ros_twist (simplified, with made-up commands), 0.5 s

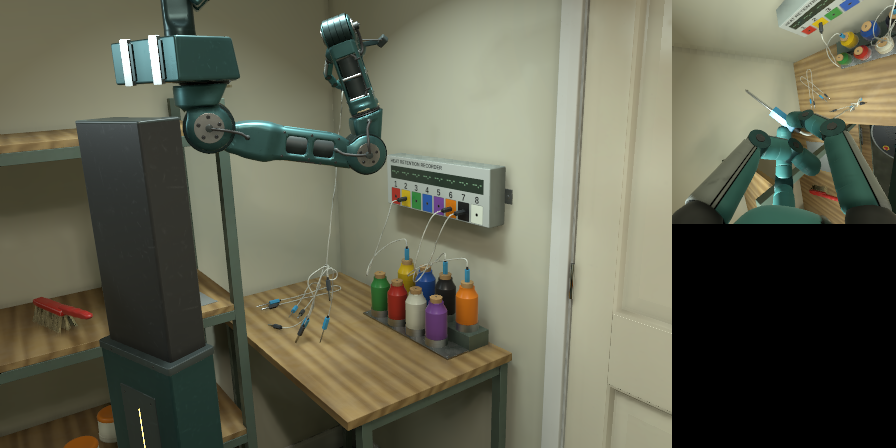R 477 -71 742, 57 47 -68, -70 -16 -70, 19, tips 0 29 106, 11 6 152, -10 6 152. Base. Camera -727 -948 755, 77 59 -25, 60 -80 -5

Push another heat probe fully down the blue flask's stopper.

twist: {linear: {x: 0.003, y: -0.008, z: -0.001}, angular: {x: 0.00, y: 0.00, z: -0.02}}
gripper: {position: 0.015}
thumb: {thumb_x: 0.000, thumb_y: 0.000, thumb_z: 0.000}
index: {index_x: 0.000, index_y: 0.000, index_z: 0.000}
middle: {middle_x: 0.000, middle_y: 0.000, middle_z: 0.000}
cmd_vel: {linear: {x: 0.000, y: 0.000}, angular: {z: 0.000}}
